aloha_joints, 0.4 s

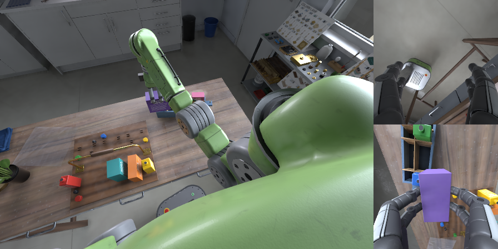R joints -6 12 74 30 112 158 -44, 572 -142 246, 0 1 -100, -95 31 1, 52, tips 18 -34 147, 18 34 147, -18 34 147, -18 -34 146. L joints 93 -20 75 55 125 141 -121, 64 598 124, 0 0 -100, 89 45 0, 126, tips 18 74 147, 18 -74 147, -18 -74 147, -18 74 147. Torso joints 809. Base. Head -30 60. Camera 91 -32 779, 43 -25 -87, -50 -87 0
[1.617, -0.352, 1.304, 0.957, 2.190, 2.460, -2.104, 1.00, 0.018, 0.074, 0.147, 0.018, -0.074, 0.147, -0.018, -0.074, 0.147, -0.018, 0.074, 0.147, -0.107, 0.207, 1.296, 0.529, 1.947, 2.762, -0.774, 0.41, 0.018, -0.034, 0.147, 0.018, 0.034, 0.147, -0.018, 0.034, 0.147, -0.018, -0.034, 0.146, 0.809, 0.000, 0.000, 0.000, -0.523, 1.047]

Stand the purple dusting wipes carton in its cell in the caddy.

[1.618, -0.350, 1.303, 0.957, 2.191, 2.459, -2.103, 1.00, 0.018, 0.074, 0.147, 0.018, -0.074, 0.147, -0.018, -0.074, 0.147, -0.018, 0.074, 0.147, 0.060, 0.284, 1.173, 0.556, 1.986, 2.708, -0.752, 0.29, 0.018, -0.027, 0.146, 0.018, 0.022, 0.145, -0.018, 0.022, 0.145, -0.018, -0.022, 0.144, 0.809, 0.000, 0.000, 0.000, -0.523, 1.046]
